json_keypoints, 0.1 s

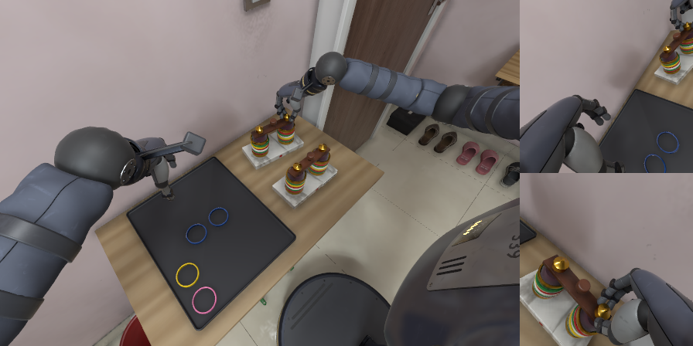R 605 -213 131, 0 0 -100, 99 10 0, 17, tips 15 30 124, 24 62 126, 6 62 126, -10 42 57, -21 41 51. L 540 199 253, 0 0 -100, -90 43 0, 64, tips 15 -7 124, 24 -86 126, 6 -86 126, -10 -40 66, -21 -38 59. Base. Camera 209 222 645, 45 -35 -82, -65 -76 -3
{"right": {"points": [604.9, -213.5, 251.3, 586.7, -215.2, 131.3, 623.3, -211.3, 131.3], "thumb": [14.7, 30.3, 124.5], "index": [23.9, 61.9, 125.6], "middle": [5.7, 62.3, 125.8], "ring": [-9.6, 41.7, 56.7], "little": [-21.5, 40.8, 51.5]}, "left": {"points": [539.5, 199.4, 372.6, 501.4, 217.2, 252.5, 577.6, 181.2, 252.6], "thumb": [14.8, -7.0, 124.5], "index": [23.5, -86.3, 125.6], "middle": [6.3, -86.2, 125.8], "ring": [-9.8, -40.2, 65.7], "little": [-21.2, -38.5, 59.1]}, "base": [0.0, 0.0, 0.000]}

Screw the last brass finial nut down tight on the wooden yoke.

{"right": {"points": [606.3, -213.3, 251.2, 595.6, -210.6, 131.2, 617.1, -216.6, 131.2], "thumb": [16.5, 44.9, 120.5], "index": [22.5, 55.1, 123.5], "middle": [6.0, 54.9, 122.8], "ring": [-10.6, 42.3, 56.4], "little": [-21.1, 40.8, 51.5]}, "left": {"points": [539.5, 199.4, 372.2, 501.4, 217.1, 252.2, 577.5, 181.2, 252.3], "thumb": [14.4, -7.3, 124.5], "index": [23.5, -86.5, 125.6], "middle": [6.3, -86.4, 125.8], "ring": [-10.2, -40.2, 65.3], "little": [-20.4, -38.6, 58.3]}, "base": [-0.1, 0.0, 0.000]}
